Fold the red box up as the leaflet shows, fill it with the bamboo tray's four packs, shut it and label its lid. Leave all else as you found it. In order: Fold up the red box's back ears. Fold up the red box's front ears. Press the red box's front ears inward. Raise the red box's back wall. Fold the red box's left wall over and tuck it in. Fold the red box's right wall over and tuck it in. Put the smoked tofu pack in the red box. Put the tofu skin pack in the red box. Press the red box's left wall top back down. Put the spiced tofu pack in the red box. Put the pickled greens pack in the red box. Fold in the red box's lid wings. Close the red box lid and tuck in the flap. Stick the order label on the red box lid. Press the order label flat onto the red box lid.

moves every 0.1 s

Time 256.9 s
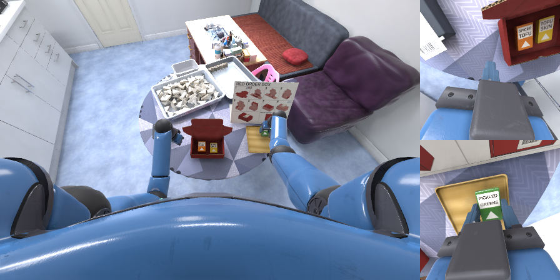C563 R594716379502598519600499498049e568633297 L449692342511598514590496457000e441652256 E500562

R487459491
R474466482
R465478474
R459489471
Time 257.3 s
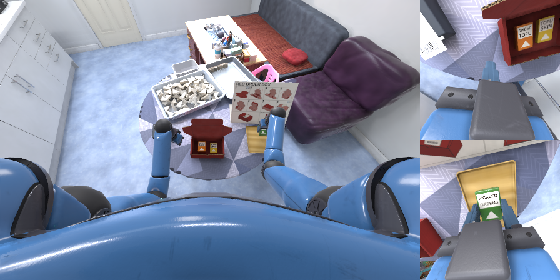C563 R582703371502598519600498497049e561643284 L450692343511598514590496457000e441652256 E500562

R456495470500499501500
R456496470
R456497469
R456497469
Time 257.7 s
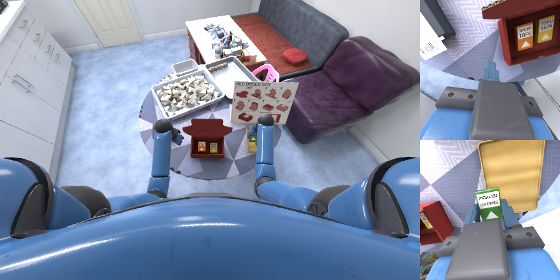C563 R563701357502598519600499498049e553650269 L449692342511598514590496457000e441652256 E500562

R455496472
R453496475
R451498482
R449499489499499500500
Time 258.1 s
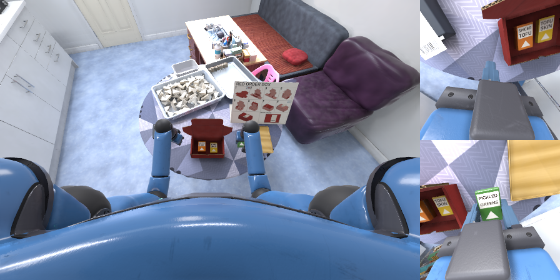C563 R542700348502598519600499498049e548652258 L450692343511598514590496457000e441652257 E500562

R447499495
R447499499
R447500501500499501500
R446501502
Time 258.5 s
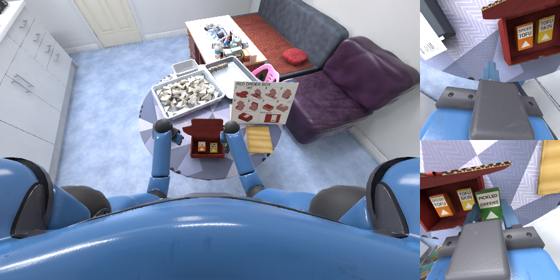C563 R522699348502598519600498499049e544651261 L449692342511598514590496457000e441652256 E500562

R448506501
R451510500
R467509500
R487504500
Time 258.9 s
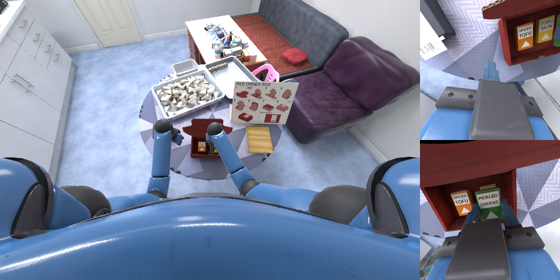C563 R502703348502598519600498500049e538650266 L450692342511598514590496457000e442652256 E500562

R498500500
hold
hold
hold
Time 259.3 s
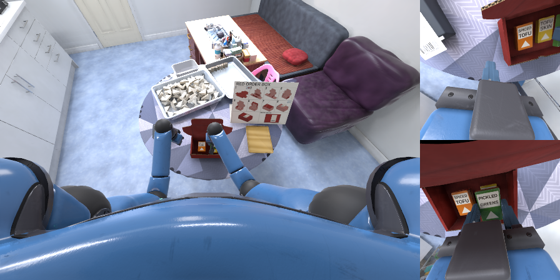C563 R502703348501598519600499500049e537650266 L449692343511598514590496457000e441652256 E500562

R500511500
R500522500
R500526500
R500525500
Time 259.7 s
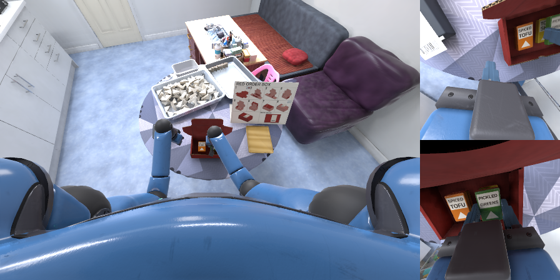C563 R502712348501598518600499500049e537650266 L450692342511598514590496457000e442652256 E500562

R500519499
R500512499
R500506499
R500503500
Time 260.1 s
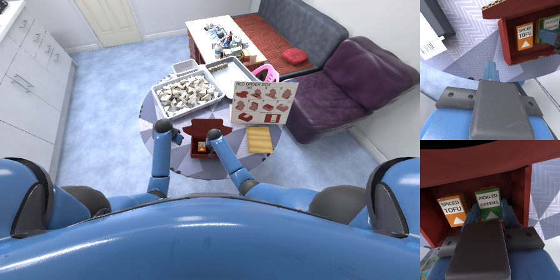C563 R502717348501598519600499500049e537650266 L450692342511598514590496457000e441652256 E500562

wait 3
R500500500500500500515 L500500500500500500540
L500500500500500500540
L500500500500500500540
L500499500500500500540
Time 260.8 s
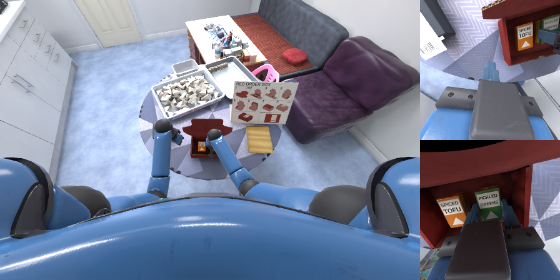C563 R502718348501598519600499500049e537650267 L450692343511598514590496457000e441652256 E500562

L500499500500500500540
L500500500500500500540
L500500499500500500538
hold
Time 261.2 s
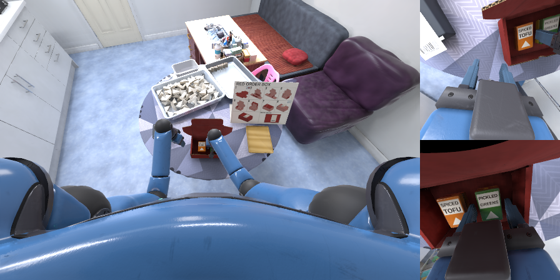C563 R502718348501598519600499500064e537650266 L449692343511598514590496457048e441652256 E500562

hold
hold
R500488500 L499499503500504499500
R501467500 L498497509502512497500
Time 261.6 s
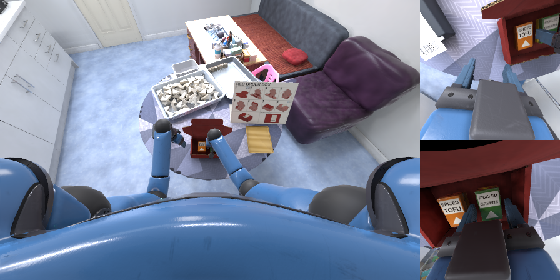C563 R502716348501598519600499500064e537650266 L449692343512598514589496454064e441652257 E500562

R505457499500496501500 L497495513503517496500
R513461497499490501500 L496495513504518496500
R519471496499485501500 L496495513504518496500
R522482496498483502500 L497495513503518496500
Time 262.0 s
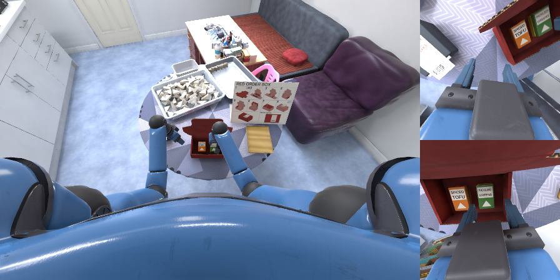C563 R507699347497598518599501513064e540651264 L448690349522596515573494432064e440651262 E500562

R523490495498483502500 L497495513503518496500
R522494496499483502500 L497495513504518496500
R522496495498482502500 L497495513504517496500
R522495495498482503500 L496495512503518495500
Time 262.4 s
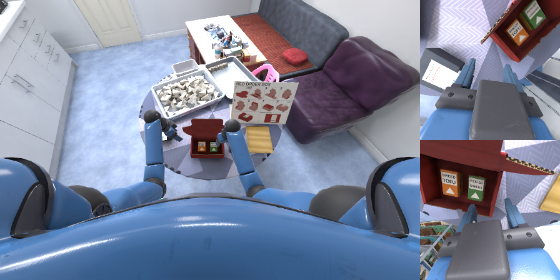C563 R517696345489598514592505539064e544651261 L447688354532594512551494414064e438649270 E500562

R522495495499483503500 L496495512503518495500
R522495496499483502500 L496495512504518496500
R522495497499482502500 L496495513504518496500
R521495499500482502500 L497495512503518496500
